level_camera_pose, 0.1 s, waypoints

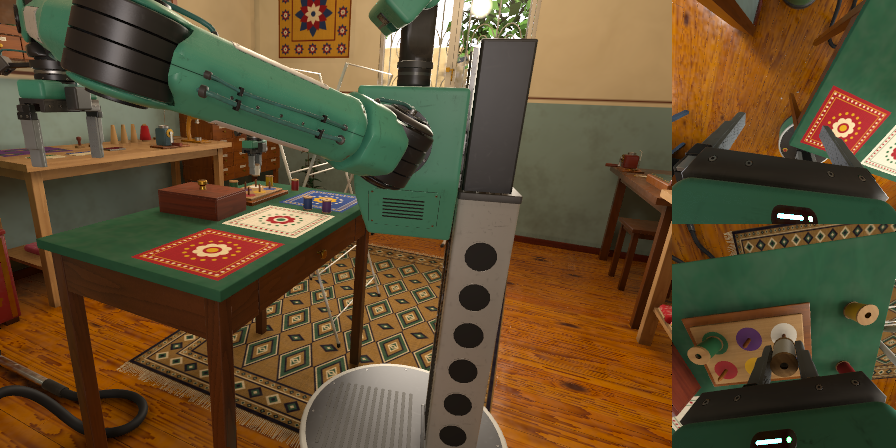R -312 278 1585, 0 100 0, 37 0 93, 32. L -458 108 696, 0 100 0, 21 0 98, 110. Base. Camera 1148, 1 29 96, 100 -4 0
R422569646500600500537500593032 L385527424500600500521500598110 B500500500

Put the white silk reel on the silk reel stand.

R422572646500600500537500593026
